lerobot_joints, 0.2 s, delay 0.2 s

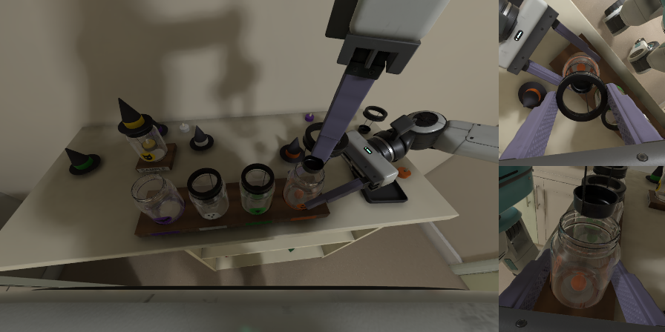R joints 94 68 -110 110 153 -60 86, 344 -122 970, -25 86 -45, 96 28 0, 75. L joints 128 -9 -91 72 128 -94 145, 343 -122 1133, 0 0 -100, -89 46 0, 65. Torso joints 346. Base. Head 0 52. Camera 145 0 1308, 61 0 -79, 0 -100 0
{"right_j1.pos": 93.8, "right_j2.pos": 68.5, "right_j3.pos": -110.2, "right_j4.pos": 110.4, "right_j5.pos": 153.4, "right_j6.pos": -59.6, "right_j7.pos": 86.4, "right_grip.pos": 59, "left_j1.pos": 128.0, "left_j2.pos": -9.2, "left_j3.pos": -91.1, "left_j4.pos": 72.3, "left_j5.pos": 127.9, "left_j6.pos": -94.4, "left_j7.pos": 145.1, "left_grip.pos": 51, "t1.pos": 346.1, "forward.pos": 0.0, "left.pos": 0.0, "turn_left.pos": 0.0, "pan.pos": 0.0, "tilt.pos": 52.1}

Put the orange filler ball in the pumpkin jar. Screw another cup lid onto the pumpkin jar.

{"right_j1.pos": 93.8, "right_j2.pos": 68.5, "right_j3.pos": -110.2, "right_j4.pos": 110.5, "right_j5.pos": 153.3, "right_j6.pos": -59.6, "right_j7.pos": 86.4, "right_grip.pos": 51, "left_j1.pos": 125.0, "left_j2.pos": -8.8, "left_j3.pos": -94.6, "left_j4.pos": 78.0, "left_j5.pos": 125.8, "left_j6.pos": -88.1, "left_j7.pos": 147.2, "left_grip.pos": 48, "t1.pos": 346.3, "forward.pos": 0.0, "left.pos": 0.0, "turn_left.pos": 0.0, "pan.pos": -0.1, "tilt.pos": 52.0}
